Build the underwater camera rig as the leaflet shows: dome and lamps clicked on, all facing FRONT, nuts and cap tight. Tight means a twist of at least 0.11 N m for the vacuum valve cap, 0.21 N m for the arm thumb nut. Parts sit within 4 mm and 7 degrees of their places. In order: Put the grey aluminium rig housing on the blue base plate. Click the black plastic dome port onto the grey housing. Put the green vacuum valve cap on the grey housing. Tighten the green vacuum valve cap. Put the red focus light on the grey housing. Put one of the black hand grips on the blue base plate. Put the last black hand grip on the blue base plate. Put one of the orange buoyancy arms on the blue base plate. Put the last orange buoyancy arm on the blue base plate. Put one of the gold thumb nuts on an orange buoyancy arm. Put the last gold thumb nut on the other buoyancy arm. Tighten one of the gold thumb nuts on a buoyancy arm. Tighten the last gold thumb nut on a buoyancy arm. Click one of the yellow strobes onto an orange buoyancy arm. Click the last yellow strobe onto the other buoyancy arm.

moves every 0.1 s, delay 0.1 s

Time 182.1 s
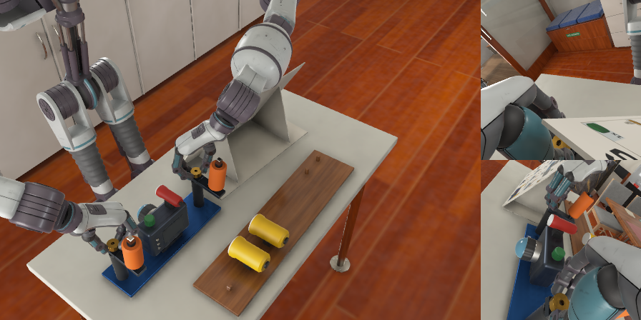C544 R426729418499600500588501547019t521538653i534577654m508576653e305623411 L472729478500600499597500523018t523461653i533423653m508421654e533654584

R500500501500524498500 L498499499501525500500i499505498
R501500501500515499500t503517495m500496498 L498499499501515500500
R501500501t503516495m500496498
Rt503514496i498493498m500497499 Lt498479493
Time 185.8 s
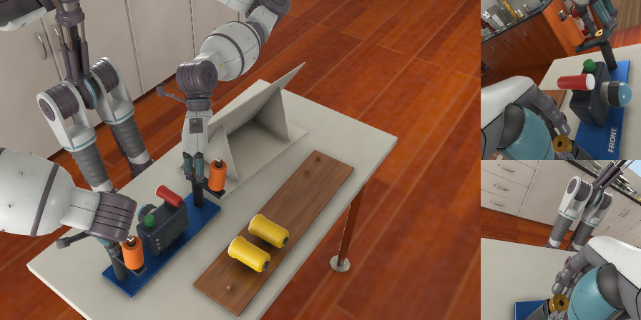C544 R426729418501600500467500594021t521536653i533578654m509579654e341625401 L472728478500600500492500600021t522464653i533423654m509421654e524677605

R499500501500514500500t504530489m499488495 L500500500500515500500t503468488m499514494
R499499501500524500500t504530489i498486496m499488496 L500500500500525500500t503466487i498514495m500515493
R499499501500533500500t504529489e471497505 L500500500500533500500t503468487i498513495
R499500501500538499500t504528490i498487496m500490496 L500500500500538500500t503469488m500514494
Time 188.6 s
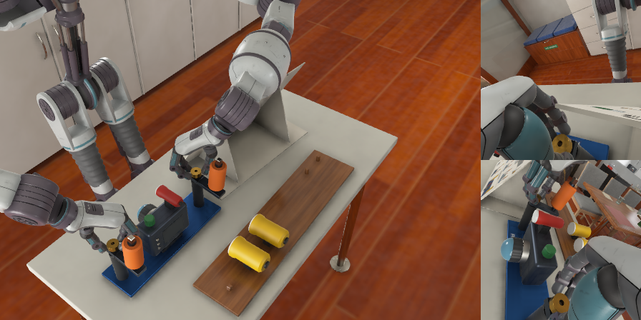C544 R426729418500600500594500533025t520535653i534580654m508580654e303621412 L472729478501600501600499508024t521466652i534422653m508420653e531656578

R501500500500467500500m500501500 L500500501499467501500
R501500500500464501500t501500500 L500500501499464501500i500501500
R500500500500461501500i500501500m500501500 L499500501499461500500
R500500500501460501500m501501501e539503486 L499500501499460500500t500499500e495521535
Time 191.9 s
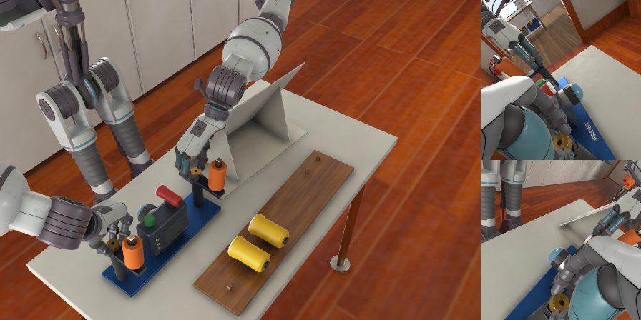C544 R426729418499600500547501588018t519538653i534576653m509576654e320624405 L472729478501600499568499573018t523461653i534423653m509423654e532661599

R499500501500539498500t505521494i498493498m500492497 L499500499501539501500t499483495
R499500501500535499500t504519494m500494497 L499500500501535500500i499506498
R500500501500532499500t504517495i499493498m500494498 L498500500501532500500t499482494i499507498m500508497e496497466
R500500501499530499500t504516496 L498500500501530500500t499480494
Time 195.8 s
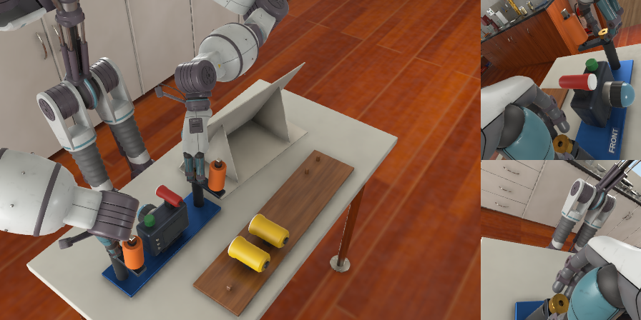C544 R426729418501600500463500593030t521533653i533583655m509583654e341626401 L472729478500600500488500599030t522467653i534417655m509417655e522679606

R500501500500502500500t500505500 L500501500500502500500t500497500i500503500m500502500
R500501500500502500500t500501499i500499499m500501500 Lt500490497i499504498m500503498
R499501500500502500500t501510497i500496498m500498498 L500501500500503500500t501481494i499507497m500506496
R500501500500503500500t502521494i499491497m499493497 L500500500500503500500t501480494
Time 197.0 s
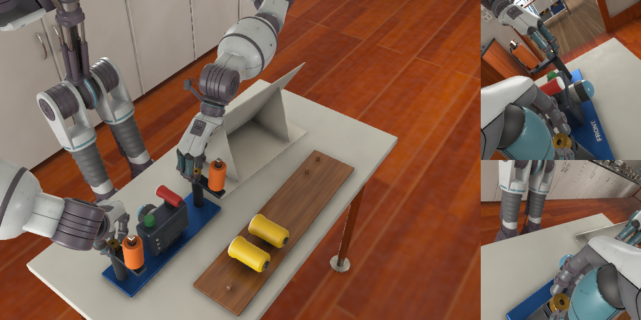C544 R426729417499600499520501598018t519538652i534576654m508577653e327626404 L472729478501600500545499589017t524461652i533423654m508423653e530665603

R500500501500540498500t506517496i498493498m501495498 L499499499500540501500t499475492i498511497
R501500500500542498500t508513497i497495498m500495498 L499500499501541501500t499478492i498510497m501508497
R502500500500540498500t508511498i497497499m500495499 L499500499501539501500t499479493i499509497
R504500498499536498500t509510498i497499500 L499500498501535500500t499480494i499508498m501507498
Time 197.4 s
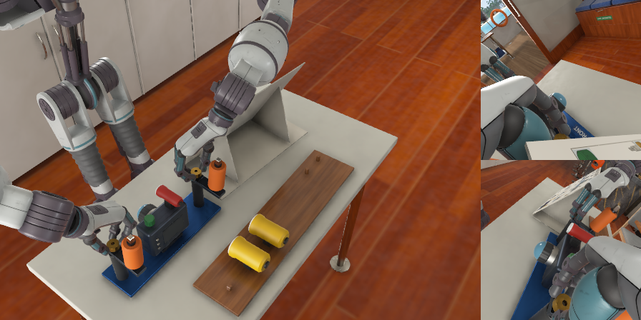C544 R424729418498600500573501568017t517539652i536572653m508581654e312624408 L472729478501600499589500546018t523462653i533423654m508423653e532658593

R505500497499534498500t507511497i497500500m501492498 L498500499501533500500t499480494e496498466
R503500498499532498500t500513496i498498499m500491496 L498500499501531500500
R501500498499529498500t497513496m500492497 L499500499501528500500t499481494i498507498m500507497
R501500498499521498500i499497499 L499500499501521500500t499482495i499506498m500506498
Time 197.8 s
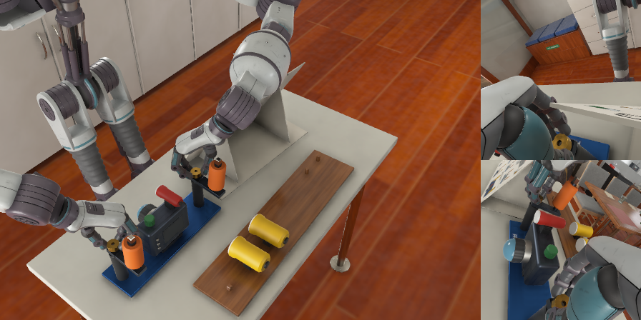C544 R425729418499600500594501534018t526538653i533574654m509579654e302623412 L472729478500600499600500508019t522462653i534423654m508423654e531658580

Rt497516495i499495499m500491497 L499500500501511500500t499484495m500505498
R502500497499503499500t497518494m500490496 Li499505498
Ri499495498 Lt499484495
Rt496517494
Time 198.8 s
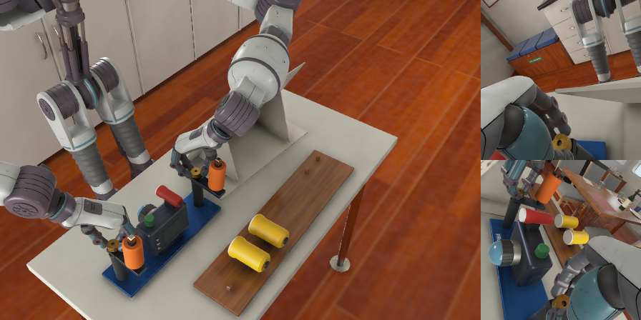C544 R426729419500600500599500516017t525539653i534574653m509579654e299622414 L472729478500600500599500490019t522462653i534424654m508423653e529658574

R501500497500498500500t500499500i500501500m500501500 L498500500500498500500t500501500i500499500m500499500
R501500497500497500500 L499500500500498500500
R501500497500494500500t499499500i500501500m500501500 L499500500500494500500t500500499i500498500m500498500
R501500498500486500500i500501500m500501500e509498495 L499500499500486500500e504499513
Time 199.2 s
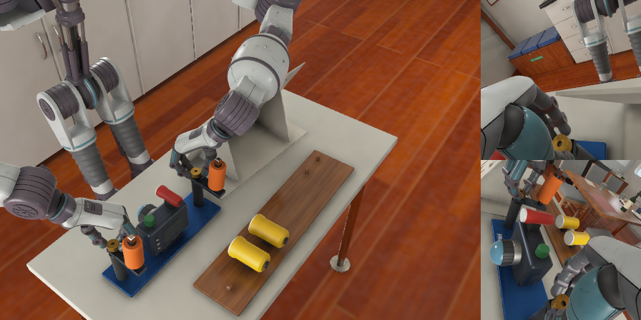C544 R426729418500600500598500518020t526537653i534575654m509581654e300622414 L472729478500600500600500492023t522465653i534423654m508422654e529658575

R501500498499478500500t499498500i499502500m500503500 L500500500500478500500t500501500i500497500m500497500
R501500498500471500500t499498499i499502499 L501500500500471501500i500498500m500498500
R501500499500467500500i499502499 L500500501500468501500e505500532
R501500500501464500500t500499500m500499500 L500500501499465500500
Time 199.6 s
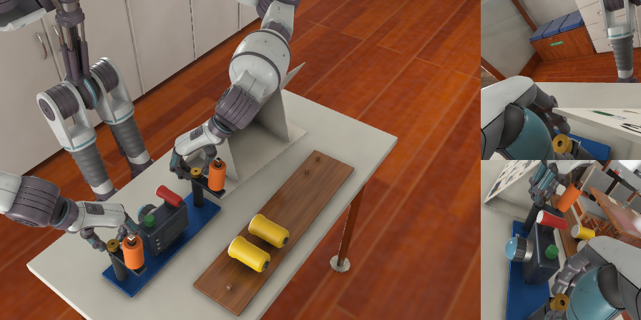C544 R426729418500600499590500543025t525535653i534578654m509583654e304622412 L472729478501600501598499519027t521467653i534420654m508419654e531658582

R501499500500462501500 L501499500499462500500i500499500
R500501500500459501500i500499500 L499501501499459501500m501499501e501508536
R501500500500459501500t500501500e540504486 L500500500499459501500i500498501m501498501e495519535
R501500500501460501500 L500500500498460500500t500501500
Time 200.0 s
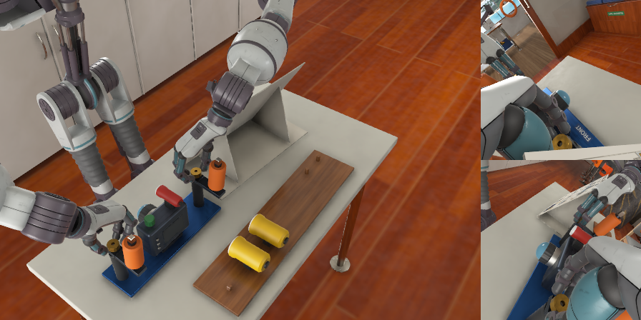C544 R426729418501600499563500578026t525534653i533579653m509582654e315624407 L472729478501600501580499559027t522467653i534419654m508419654e533658595

R502498500500460501500t499500500i500501501 L500499500498461499500
R501500500500460502500t498499500i500503501m500501500 L499499500498460499500
R501500500500460502500e542501491 L499499500499460500500
R501500500500464501500t498500500 L500499499499464500500
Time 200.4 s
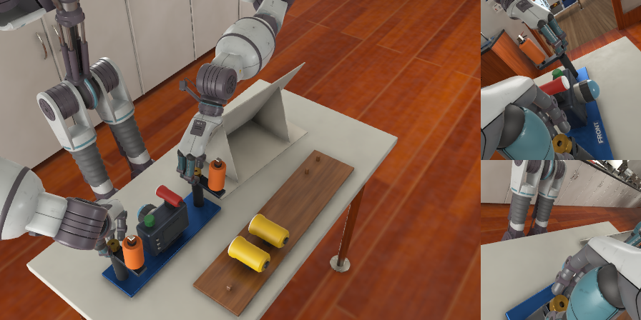C544 R426729418502600500505500600027t525534653i533579654m509582654e329626403 L472729478500600501530499595030t522467653i534417655m509417654e529667604

R502499500500470501500t498500500 L501499499499470499500i499499500
R501500500500481502500 L501500500499481498500
R500500500499491501500
Ri500501500
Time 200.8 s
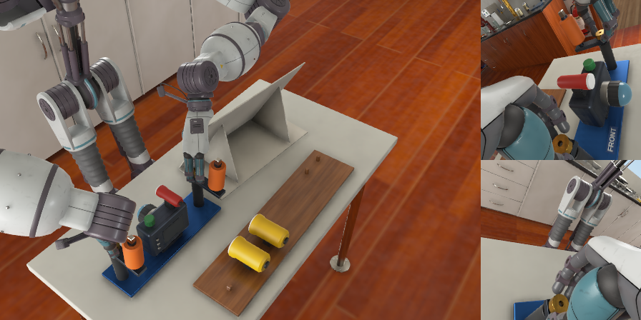C544 R426729418501600500465500594028t523533653i533581654m509583654e341627401 L472729478499600500489500599030t522467653i533417655m509417654e523678606

Rt499500500i500502500
L499501500500500500500
Rt499502500i500499500m500498500 Lt500497500i500504500m500503500
R501500500500501500500t499504500i500497500m500496500 L500500500500501500500t500495500i500506500m500505500
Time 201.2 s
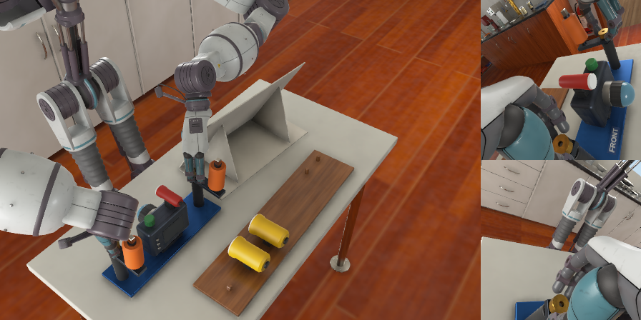C544 R426729418501600499463501593029t522533653i533583654m509583654e341626401 L472729478500600500488500599030t522467653i533417655m509417654e523679605

R501500500500502500500t499504500m500496500 L500500500500502500500i500506500m500505500
R500500500500503500500t499499500i500497500m500496500 L500500500500503500500t500498499i500501499m500501499
R500500500500503500500i500497501 Lt501487497i499505498m500504498
R500500500500503500500t500504499i500501500 L500500500500502500500t502475492i499510496m499509495
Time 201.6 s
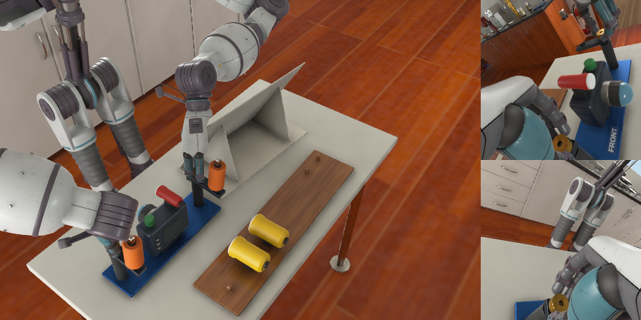C544 R426729418501600499465501594024t522535653i533580654m509579654e341627401 L472729478500600500490500600024t522465653i533422655m509421655e523678606

R500500500500506500500t502520495i499494498m500493497 L500500500500506500500t503467488i498515495m499514494
R500500500500513500500t503529491i499490496m500489495 L500500499500514500500t503467487i498515494
R500500500501523500500i499489496e481497503 L500500499500523500500i498516495m499515494
R499500501501532500500t503528490i498488496m499489495 L500500500501532500500t503468488
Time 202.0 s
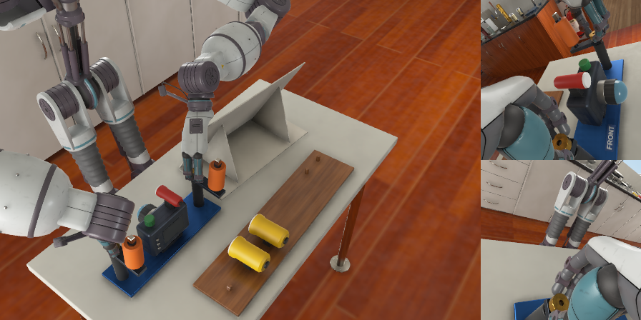C544 R426729418500600499474501597019t521538653i533578654m509576654e338627401 L472729478500600500500500600019t522462653i533423654m509423653e524676606

R499500501500538499500t504531489i498486496m499487495 L500500500500538500500t503469489m499514495
R499500501500539499500 L500500499500540501500t502472490i498514496m500513495
R499500501501539499500t504529490i498487496e462495509 L500500499500539501500t501474491i498511496m500510496e515467477
R499500501501539499500t504526491i498489496m499489495 L500500499501539501500t500479493i498509497m500508497
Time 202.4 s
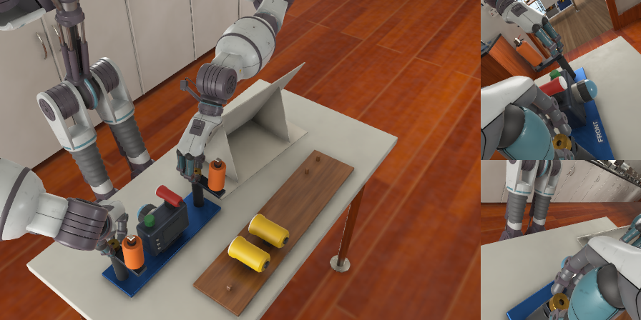C544 R426729417500600499522501598018t521538653i534577654m509576653e326626404 L472729478501600500547499588018t523462653i534424654m508423653e530663603

R500500501500540499500t504522493i498492497m499492496 L500500499501539501500t500481495i498507498m500507498
R499500501500540499500t503519494i498493498m500493497 L500500499501540501500t499484495i498507498m500506498
R499500501500538498500t503517495i498494498m500494498 L499500499501538501500m501506498
R499500501500534498500 L499500499501535501500t499485496i499507498
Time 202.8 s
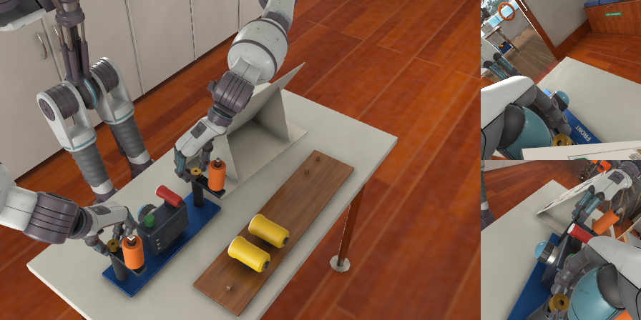C544 R426729417499600500570501572018t521538653i534578654m508576653e312624408 L472729478501600500586499552019t523463653i534423654m508423654e533657592

R500500501500532499500 L499500499501532500500e495498467
R500500501500530499500t503518495i499492498 L499500499501530500500t499482495
R500500501499528499500t503519495i499491498m500492497 L499500499501528500500i498507498
R500500501499521499500t503520494 L499500500501521500500t499483495
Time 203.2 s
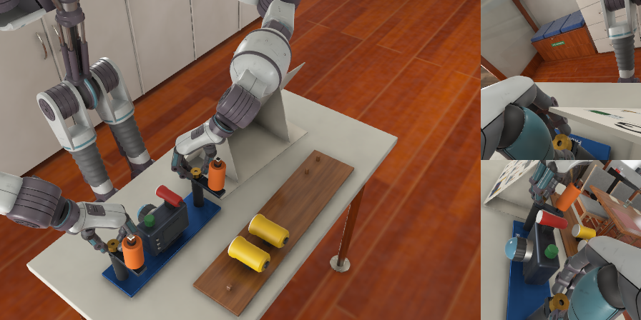C544 R426729418499600500594501534019t521538653i533578654m509576654e303622412 L472729478500600499600500509020t523463653i534423654m509423654e531657580

Rt503519494 L498500500501511500500i498506498
R501500501500503499500t503518495i498492498m500493497
Rt503517495 Lt498484495m500505498
Rt503516496i499494498m500494498
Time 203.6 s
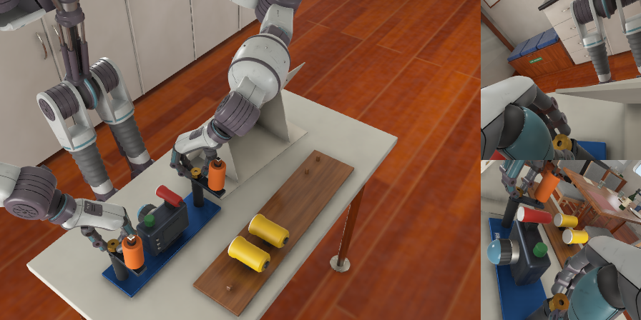C544 R426729418500600500599500515018t521538653i534578654m509576654e300622414 L472729478500600500600500490020t523463653i534423654m509423654e530657574

Rt503515496
Rt502511497i499496498m500496498 Lt499487496i499505498m500504498
R500500501500499500500t501504499i499499500m500499499 L498500500500500500500t500496499i500502499m500501499
R500500501500498500500t499500500i499500500m500501500 L499500500500499500500t500501500i500499500m500499500
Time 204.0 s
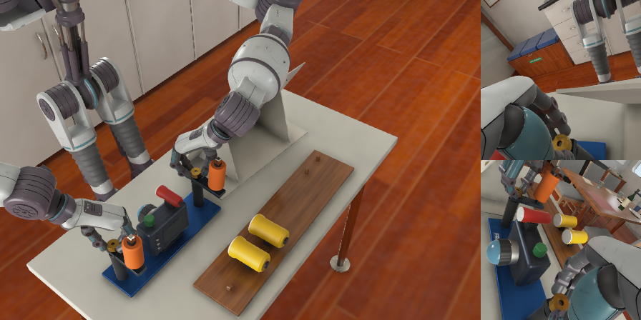C544 R426729418500600500599500515019t521537653i534578654m509576654e300622414 L472729478500600500600500490020t523464653i534423654m509423654e530657574

R500500500500497500500t500499500i500501500 L499500500500498500500
R501501500500496500500m500501500 L499500500500496500500i500499500m500499500
R500501500500489500500t500499500i500501500m500501500 L499500500500489500500t500501500i500499500m500499500e503498511
R500501500500480500500t500498500i500503500m500503500 L500501500500480500500t500502500i500497500m500497500
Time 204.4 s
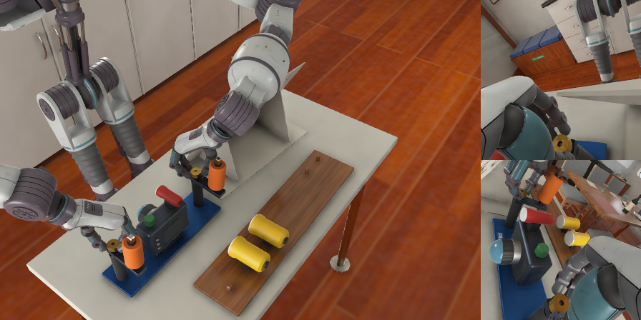C544 R426729418500600500598500519023t521536653i533580654m509578654e300622413 L472729478500600500600500493024t523466653i534422654m509422654e530657575

R500500500500472500500t500497500m500504500 L500500500500472500500
R500500501501468500500m500504500e521502490 L500501501499468500500
R501499501501466501500m500502500 L500499501499466500500t499500500i500498500m500498500
R501499500500464501500m500501500 L500500501499464500500e506496533
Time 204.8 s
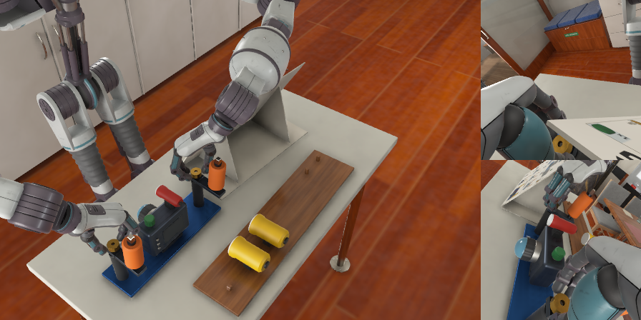C544 R426729418501600500583499556029t521533653i533582654m509582654e305623411 L472729477501600501594499533029t523468653i534419654m509419654e532657584

R501501500500462501500 L500500500499462501500
R500501499500460501500m500501500e538503487 L500499500498461501500m500499501e495519536
R500501500500460501500 L500500501499460500500e486540537
R501500500500461502500i500501500 L500501502499460500500i500499500
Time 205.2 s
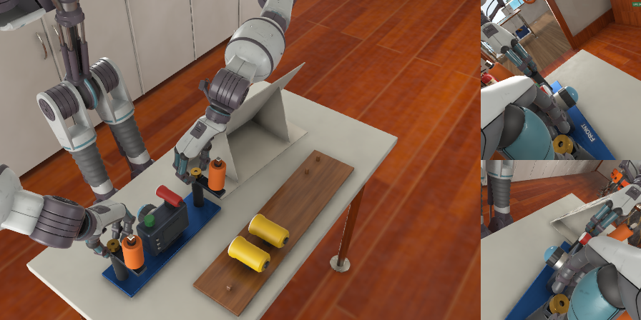C544 R426729418502600499549500587030t521532653i533582654m509583654e318624406 L472729477500600501570499571030t522468653i534418654m509417654e533658596

R501499500500460502500t501500500 L500499500499460499500
R501499499500459502500e542501491 L500499499498459499500
R500501499499462502500 L500500499498461499500
R500501499499468502500 L500500500499467499500
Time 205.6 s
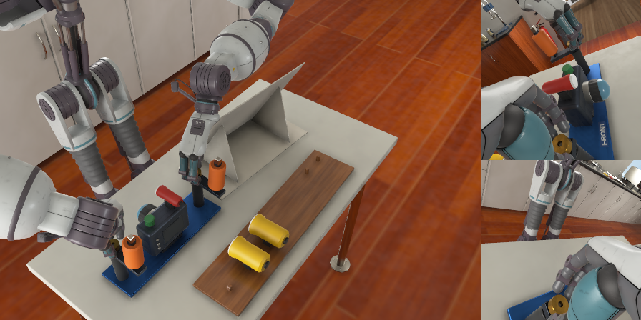C544 R426729418502600500495500600031t521532653i533583654m509583654e333626402 L472729478500600501522499598031t522468653i534417654m509417655e526672605

R500500500499478502500 L500499501499477499500
R499500499499489501500
L500500500
hold
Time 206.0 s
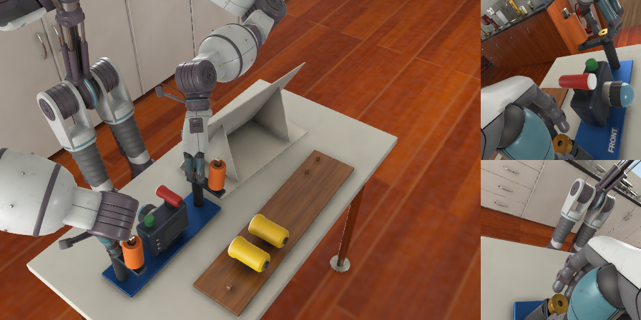C544 R426729418501600500463500593031t521532653i533583654m509583654e341626401 L472729478500600500488500599031t522468653i534417654m509417655e521681606

R500501500
R500501500500500501500
hold
Rt500504500i500498500m500497500 Lt500496500i500502501m500504500
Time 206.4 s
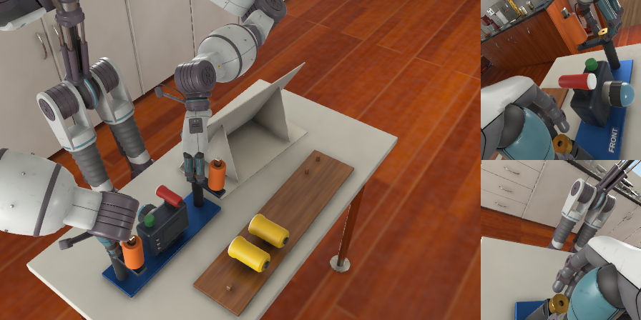C544 R426729418500600500463500593031t521532653i533583654m509583654e341626401 L472729478500600500488500599031t522468653i534417654m509417655e521681606

R500500500500502500500t500505500i500497500m500496500 L500500500500501500500t500495500i500504501m500506500
Rt500505500i500497500 L500500500500502500500t499495500i500504500
R500500500500503500500t500499500i500496500m500496500 L500501500501502500500t500497499m500502499
L500501500501502500500t501485496i499506498m500506497
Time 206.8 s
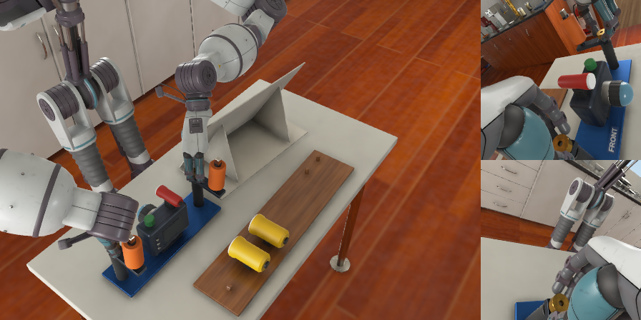C544 R426729418500600500464500593025t521535654i533581654m509580654e341626401 L472729478500600500490500599024t522465654i534420655m509421655e521681606

R500500500500503500500t500507499i500499500 L500500499500503500500t502474491i498511496m499511494
R500500500500507500500t502522494i499494498m500493497 L500500499499508500500t503471490i498513496m499513494
R500500500500516500500t502524493i499492497m500492496e487497501 L500499499500515500500t502470489i498513496m499514494
R499500500500525500500t502523493i499491497m499491496 L500500499500525500500t502469489i498513496m500515494
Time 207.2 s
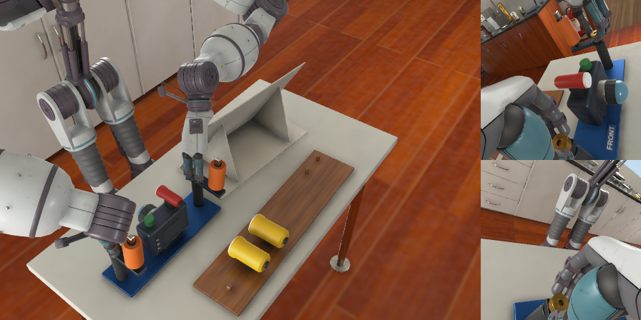C544 R426729418500600500472500596020t521537653i533578654m509577654e340627401 L472729478500600500498500600019t522462653i533423654m508422654e522680606

R499500501500534500500t503523492 L500500500500535500500t502470489
R499500501500540499500t504524492i498490497m499491496e462497508 L501500500500540501500t503471490m500513495
R499500501500541499500t505526491m500491496 L501500499500541501500t502473491i499510497m499513495
R499500501500541499500i498489497 L500500499500540501500t502476492i499509497m499512496e512471476
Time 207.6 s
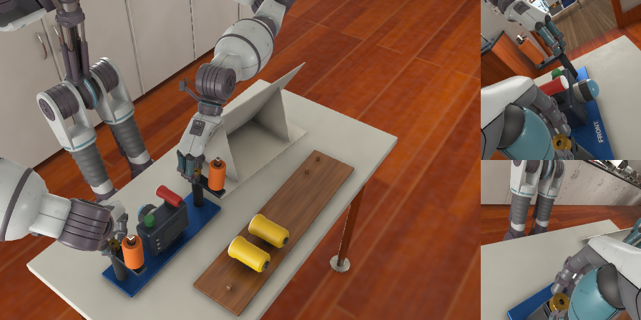C544 R426729417499600499512501599018t520538653i534578654m508576653e329626403 L472729478501600500538499593019t522462653i533424654m509422654e528669604

R499500501500541499500t505525492i498490497 L500500499500541501500t501478493i499508498m499510496
R500500501500541498500t505524492m500492497 L500500499501541501500t501480494i499507498
R500500501500540498500t504522493i498491497m500493497 L500500499501541501500t500482495i499506498m500508497
R499500501500537498500t504520493i498492497 L499500499501537501500t500483495
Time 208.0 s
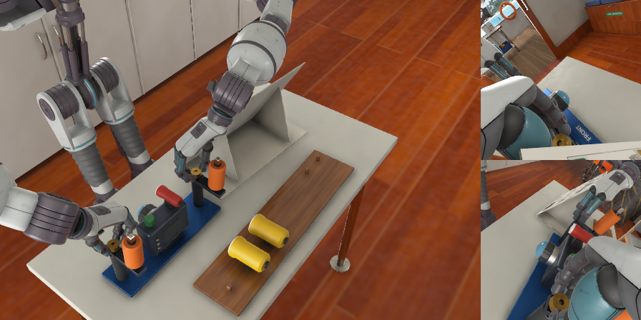C544 R426729417499600499569501572018t521538653i534578654m509576653e314624407 L472729478501600500585500553020t522463653i534423654m509422654e532660595

R499500501500534499500t504520494m500494498 L499500499501534500500t500483495i499505498m500507497e496497466
R500500501500532499500t504519494i499492498 L499500499501532500500t500483495
R500500501500529499500t504521493i499491497m500492497 L499500499501529500500m499508497
R500500501499525498500t504522493i498490497 L499500500501525500500t500481494i499507498m499509497
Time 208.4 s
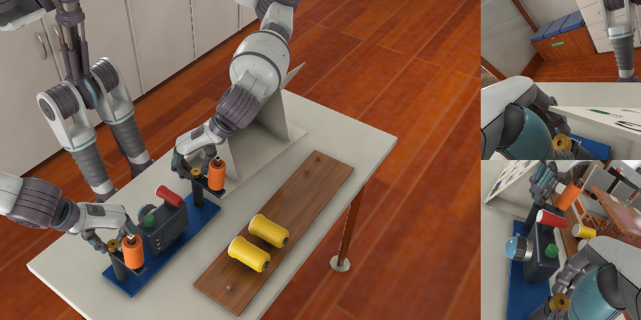C544 R426729417499600500594501533018t521538653i534578654m509576653e304622412 L472729478500600499600500508020t522463653i534423654m509422654e530660582

R501500501499516499500i498490497 L498500500501516500500t500478493i499508497m499510496
hold
hold
Lt501477493
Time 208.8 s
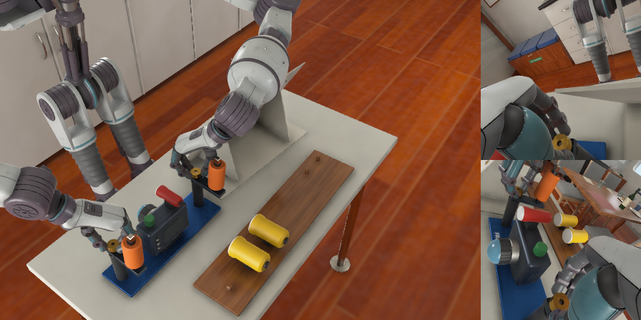C544 R426729417500600500599500515018t521539653i534578654m509576653e300622414 L472729478500600500600500490020t522463653i534423653m508423654e529660575

Li498508498m500510496
R501500501500499499500t502511498i499495499m500496499 Lt500488497i499504499m500505498
Rt500499500i500499500m500499500 L498500500500499500500t499500500i501500500m500501500
R501500501500498500500i500501500m500501500 L499500500500498500500t500501500i501500500m500499500
R501500501500497500500 L499500500500498500500i500499500e502497501
